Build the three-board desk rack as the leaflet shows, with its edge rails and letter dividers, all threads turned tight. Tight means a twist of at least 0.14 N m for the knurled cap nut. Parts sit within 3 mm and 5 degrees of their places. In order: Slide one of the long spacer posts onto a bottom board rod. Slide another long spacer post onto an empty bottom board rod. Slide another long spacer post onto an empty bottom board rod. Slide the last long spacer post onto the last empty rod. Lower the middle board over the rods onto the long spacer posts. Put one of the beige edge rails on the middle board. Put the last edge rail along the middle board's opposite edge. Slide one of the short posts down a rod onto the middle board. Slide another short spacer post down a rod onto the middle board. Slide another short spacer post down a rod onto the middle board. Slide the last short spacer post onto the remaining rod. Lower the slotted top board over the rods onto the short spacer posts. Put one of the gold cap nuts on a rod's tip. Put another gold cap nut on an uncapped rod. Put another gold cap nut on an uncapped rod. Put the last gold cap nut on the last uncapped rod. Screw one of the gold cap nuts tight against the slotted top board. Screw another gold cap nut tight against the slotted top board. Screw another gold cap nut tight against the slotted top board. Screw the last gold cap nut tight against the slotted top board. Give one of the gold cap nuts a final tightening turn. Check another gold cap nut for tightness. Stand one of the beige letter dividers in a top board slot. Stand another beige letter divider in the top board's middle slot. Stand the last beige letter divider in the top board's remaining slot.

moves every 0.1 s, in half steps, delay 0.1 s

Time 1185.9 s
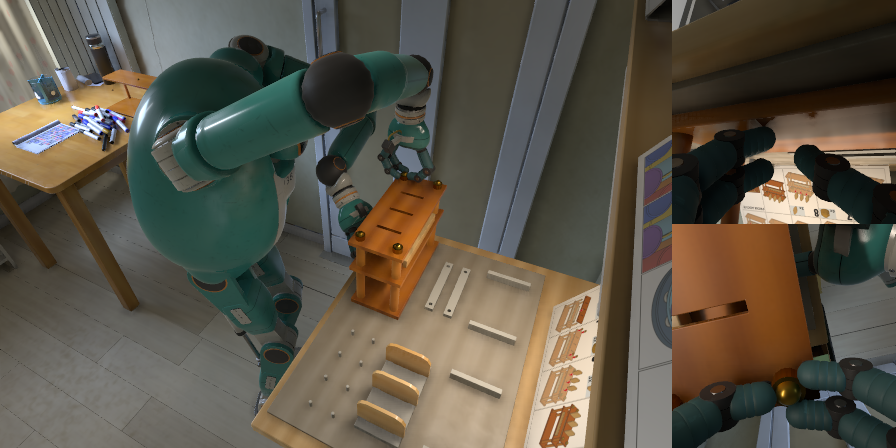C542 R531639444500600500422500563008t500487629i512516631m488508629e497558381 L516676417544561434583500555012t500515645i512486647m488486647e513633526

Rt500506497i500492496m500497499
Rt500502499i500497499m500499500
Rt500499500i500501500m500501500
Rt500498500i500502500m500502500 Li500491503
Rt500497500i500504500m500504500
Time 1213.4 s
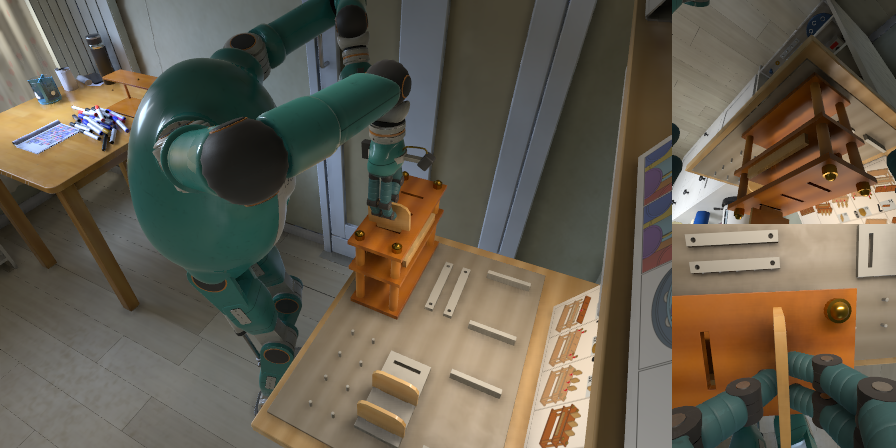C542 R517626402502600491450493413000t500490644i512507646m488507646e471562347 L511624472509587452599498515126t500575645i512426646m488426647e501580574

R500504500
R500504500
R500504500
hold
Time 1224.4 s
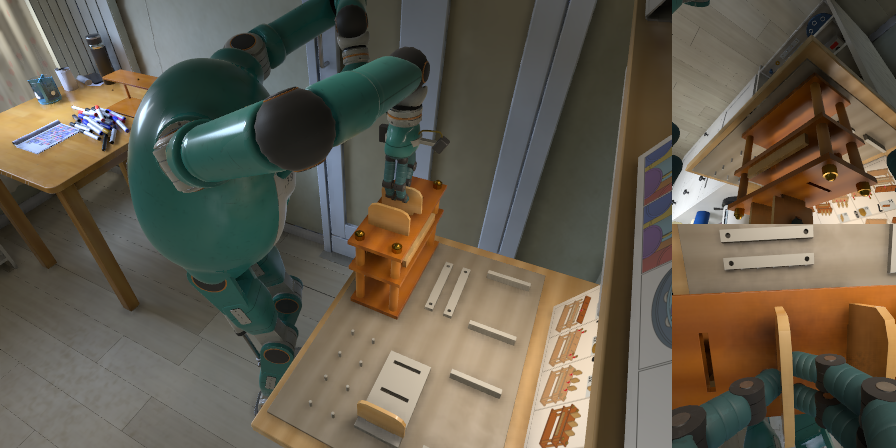C542 R524627416500599489450491414000t500492644i512509646m488508646e484560359 L511624472509587452599498515126t500575645i512426646m488426647e501580574

R502504499504500505500
R504506499501500504500
R502510499501500504500
R500510500
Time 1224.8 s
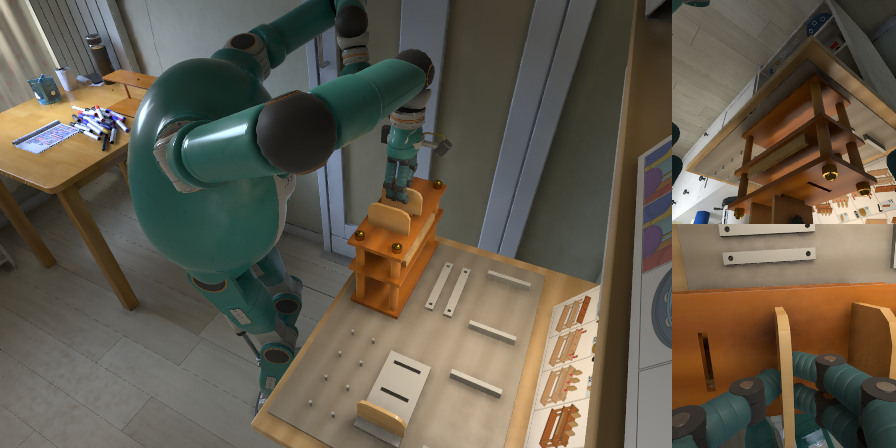C542 R525628416496600491451490413000t500492644i512509646m488508646e484561359 L511624472509587452599498515126t500575645i512426646m488426647e501580574

R500508500
hold
Rt500525485i500479488m500477487
hold
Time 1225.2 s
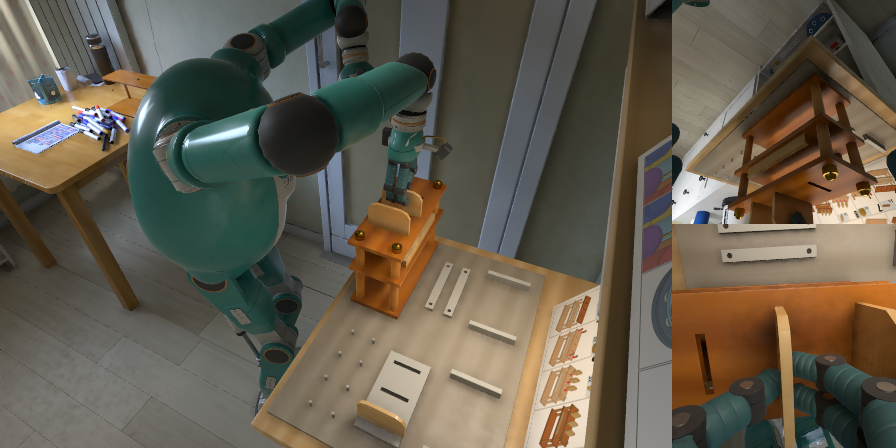C542 R525629416496600492451491413000t500492644i512509646m488508646e485561359 L511624472509587452599498515126t500575645i512426646m488426647e501580574

Rt500520490i500484492m500482491
Rt500507497i500494498m500494498
Rt500499500i500501500m500501500
Rt500498500i500502500m500502500
Rt500497500i500503500m500503500
Rt500496500i500504500m500504500
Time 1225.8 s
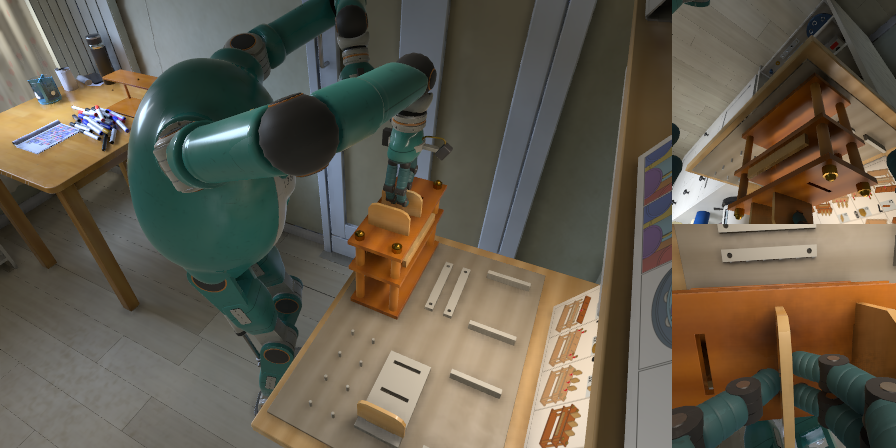C542 R525630416496600492451491413005t500489645i512511646m488511646e485562359 L511624472509587452599498515126t500575645i512426646m488426647e501580574

Rt500492500i500507500m500507500
hold
hold
hold
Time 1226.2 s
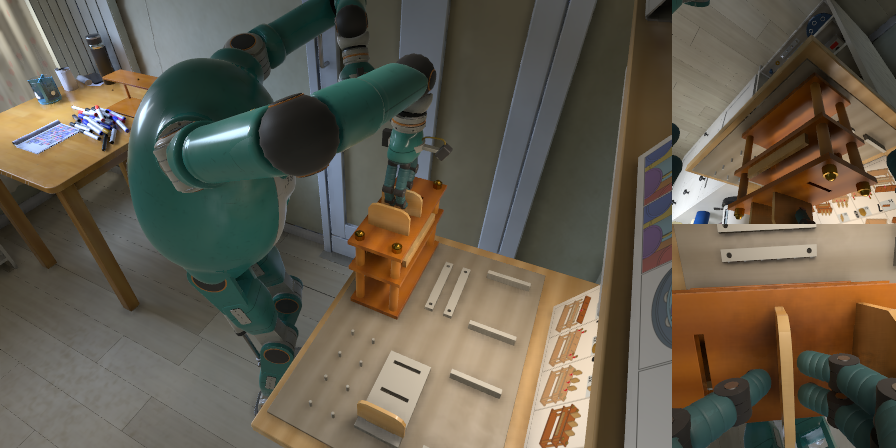C542 R524630416496600492451491413019t500482645i512517646m488517646e485562359 L511624472509587452599498515126t500575645i512426646m488426647e501580574

R500494500
R500466500i500500501
R499440498t500500501
R498438494e482474503
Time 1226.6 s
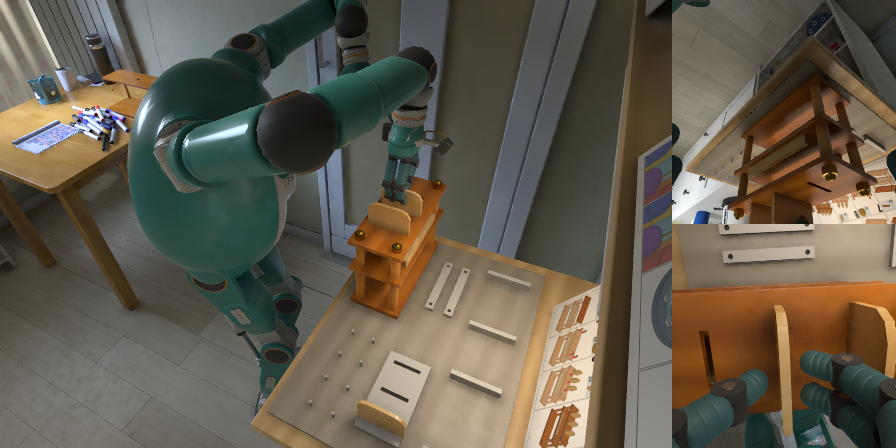C542 R524623416496600492451491413020t500481645i512518647m488518647e483559359 L511624472509587452599498515126t500575645i512426646m488426647e501580574

R495452482
R490472446
R482494408500500500500
R478510386502500499500
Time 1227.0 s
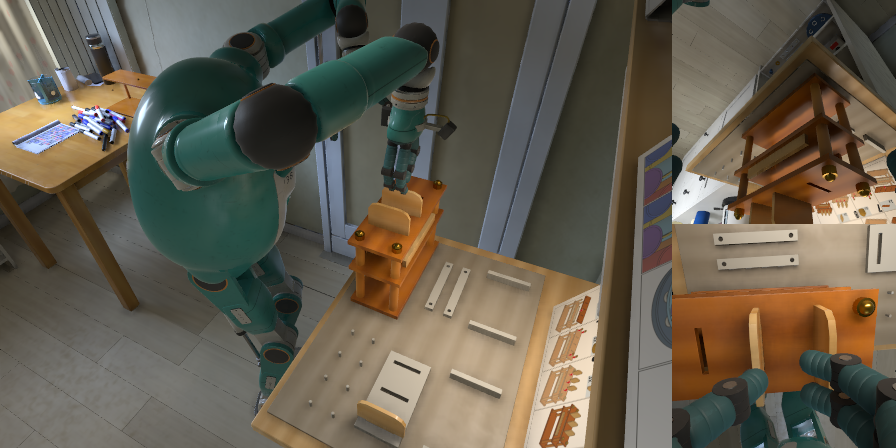C542 R522616405496600492451491413020t500481646i512518647m488518647e475559353 L511624472509587451599498515126t500575645i512426646m488426647e500580574

R476526381
R477546385500498500500
R477560389
R478568393500500500500
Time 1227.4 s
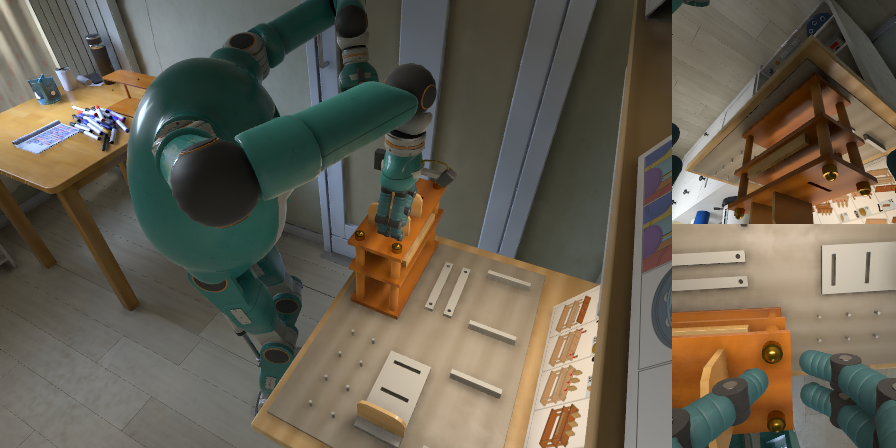C542 R518625380496600493451492413020t500481646i512518647m488518647e459567339 L511624472509587451599498515126t500575645i512426646m488426647e500580574

R479568395501500497500
R478568393
R478568393
R479568395
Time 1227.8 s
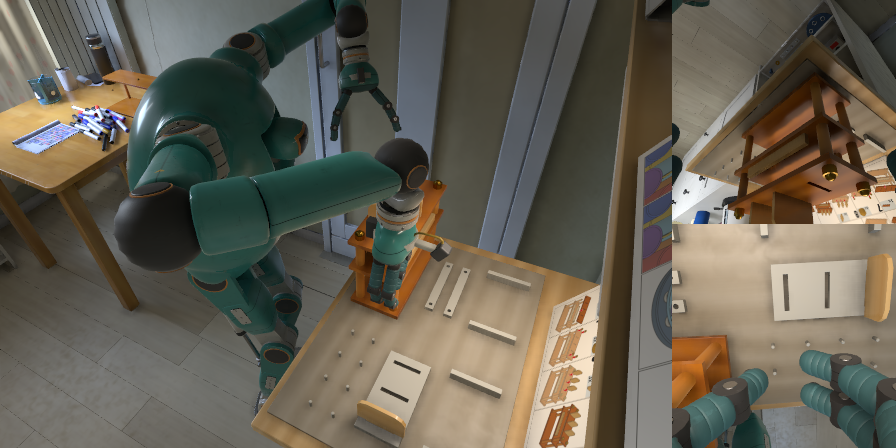C542 R513640357497600494451494413020t500481646i512518647m488518647e445574333 L511624472509587451599498515126t500575645i512426646m488426647e500580574

R478570393500498500500
R478568393
R478566399
R484558425499500498500
